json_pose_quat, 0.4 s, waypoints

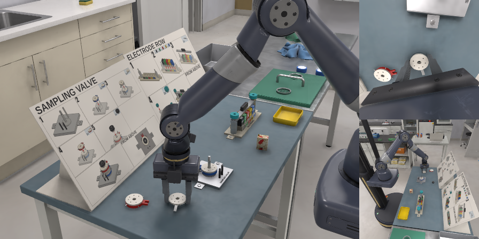R 490 240 16, -1 0 -100, -93 -37 1, 45. Base. Camera 73 940 666, 45 -77 -46, -87 -50 -2
{"arm": {"position": [0.490, 0.240, 0.016], "rotation": [0.002, 0.827, -0.561, -0.005], "gripper": 0.045}, "base": [0.000, 0.000, 0.000]}

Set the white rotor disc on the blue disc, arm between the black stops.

{"arm": {"position": [0.490, 0.233, 0.091], "rotation": [0.002, 0.842, -0.540, -0.004], "gripper": 0.032}}
